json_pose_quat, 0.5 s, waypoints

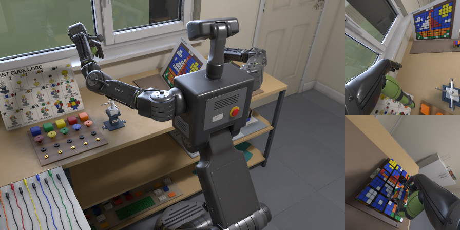R 508 -571 82, -14 1 -99, 0 -100 -1, 18, tips 17 24 107, 17 70 107, 7 45 63, -10 42 56, -22 42 51. L 652 253 339, 0 -1 -100, -67 74 -1, 96, tips 15 12 123, 21 -106 124, 4 -106 125, -13 -107 122, -28 -104 102. Base. Camera -831 734 1086, 69 -44 -58, -52 -85 3
{"right": {"position": [0.508, -0.571, 0.082], "rotation": [0.003, -0.998, 0.000, 0.070], "gripper": 0.018, "thumb": [0.017, 0.024, 0.107], "index": [0.017, 0.070, 0.107], "middle": [0.007, 0.045, 0.063], "ring": [-0.010, 0.042, 0.056], "little": [-0.022, 0.042, 0.051]}, "left": {"position": [0.652, 0.253, 0.339], "rotation": [0.000, -0.362, 0.932, -0.004], "gripper": 0.096, "thumb": [0.015, 0.012, 0.123], "index": [0.021, -0.106, 0.124], "middle": [0.004, -0.106, 0.125], "ring": [-0.013, -0.107, 0.122], "little": [-0.028, -0.104, 0.102]}, "base": [0.000, 0.000, 0.000]}

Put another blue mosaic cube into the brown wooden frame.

{"right": {"position": [0.508, -0.571, 0.053], "rotation": [0.004, -0.998, 0.000, 0.067], "gripper": 0.003, "thumb": [0.017, 0.034, 0.103], "index": [0.018, 0.060, 0.104], "ring": [-0.010, 0.041, 0.057], "little": [-0.021, 0.041, 0.051]}, "left": {"rotation": [0.000, -0.362, 0.932, -0.005]}}
